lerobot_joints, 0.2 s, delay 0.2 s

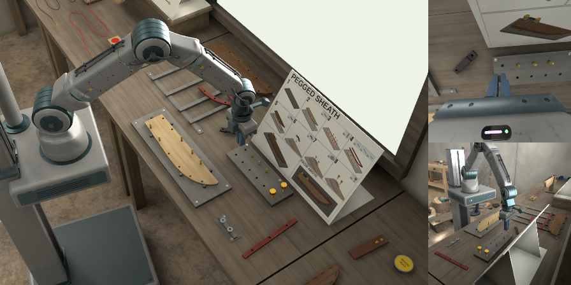R joints 15 49 5 90 -6 41 -20, 616 -119 864, 0 0 -100, 22 -98 0, 5. Torso joints 553. Base. Camera 128 -1191 2190, 23 62 -75, 94 -35 -1
{"j1.pos": 15.5, "j2.pos": 48.7, "j3.pos": 5.1, "j4.pos": 90.4, "j5.pos": -6.1, "j6.pos": 41.1, "j7.pos": -20.1, "grip.pos": 4, "t1.pos": 553.1, "forward.pos": 0.0, "left.pos": 0.0, "turn_left.pos": 0.0}

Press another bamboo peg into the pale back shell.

{"j1.pos": 15.0, "j2.pos": 38.2, "j3.pos": 4.8, "j4.pos": 111.4, "j5.pos": -6.1, "j6.pos": 30.7, "j7.pos": -18.6, "grip.pos": 0, "t1.pos": 553.0, "forward.pos": 0.0, "left.pos": 0.0, "turn_left.pos": 0.0}
